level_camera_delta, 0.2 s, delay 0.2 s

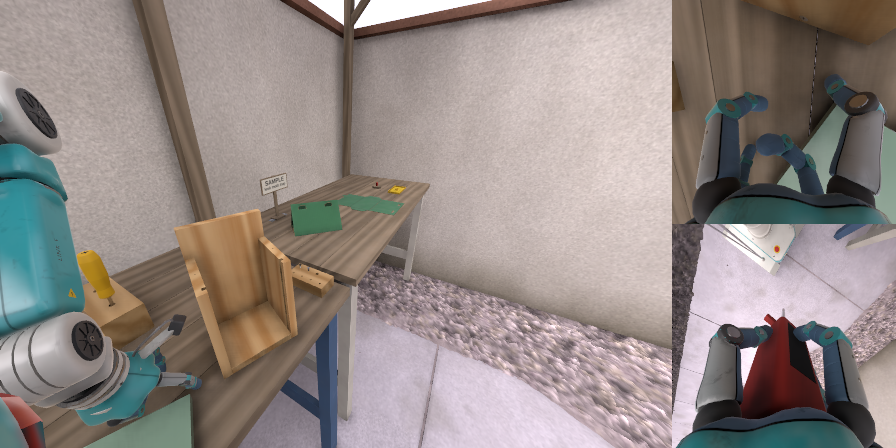R 300 100 5, -2 100 1, 70 1 71, 34, tips 0 -25 122, 22 0 122, 0 23 122, -25 0 122. L -298 404 216, -9 93 37, 97 0 23, 109, tips 0 61 123, 32 0 123, 0 -61 123, 17 0 79. Base. Head 35 25. Camera 1270, 0 42 91, 100 0 0

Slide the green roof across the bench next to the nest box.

R500499500500500500485t500539469i453500450m501452450r550500449 L474501486500500500501t500500500i500500500m500500500r500500500 B500500500 E500501
